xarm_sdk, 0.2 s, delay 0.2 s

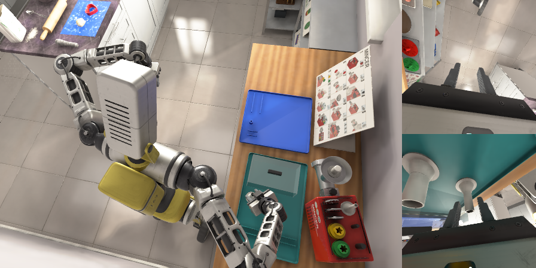R 152 -389 909, 31 49 -82, -85 53 0, 39. L 389 205 1125, 0 0 -100, -27 96 0, 40. Base. Camera -113 -379 2076, 34 25 -90, 43 -90 -9
right.set_servo_cartesian([152.3, -389.1, 908.7, -179.8, 35.1, -122.0])
right.set_gripper_position(299)
left.set_servo_cartesian([388.7, 204.5, 1125.5, -179.9, 0.0, -164.2])
left.set_gripper_position(310)
base.move(0.0, 0.0, 0.0)

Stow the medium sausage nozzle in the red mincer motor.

right.set_servo_cartesian([151.6, -389.8, 905.2, -179.8, 35.0, -122.0])
right.set_gripper_position(0)
left.set_servo_cartesian([388.7, 204.5, 1125.4, -179.9, 0.0, -164.3])
base.move(-0.1, 0.0, 0.0)
